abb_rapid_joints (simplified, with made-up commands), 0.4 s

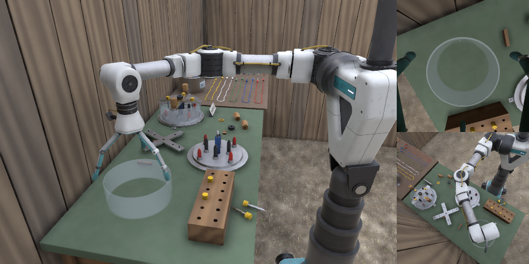R joints 95 18 -86 57 -92 93 14, 673 -37 105, 0 0 -100, -90 -44 0, 175, tips 0 -125 183, 108 62 183, -107 62 182. Torso joints 305. Base. Camera 489 738 625, -2 -89 -45, -100 3 -2
MoveAbsJ [94.7,17.5,-86.5,57.4,-91.9,93.4,13.7], v10, fine, tool0;
g_MoveTo 174.9;
Set_thumb [0.0,-124.9,182.7];
Set_index [107.8,62.0,182.7];
Set_middle [-107.5,61.9,182.2];
Set_torso [305.3];
Set_base [0.0,0.0,0.0];

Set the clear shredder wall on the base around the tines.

MoveAbsJ [92.3,17.5,-87.3,57.5,-93.0,90.9,13.8], v80, fine, tool0;
Set_thumb [0.0,-124.3,182.8];
Set_index [108.2,62.1,182.5];
Set_middle [-107.6,61.7,181.9];
Set_base [0.0,0.1,0.0];
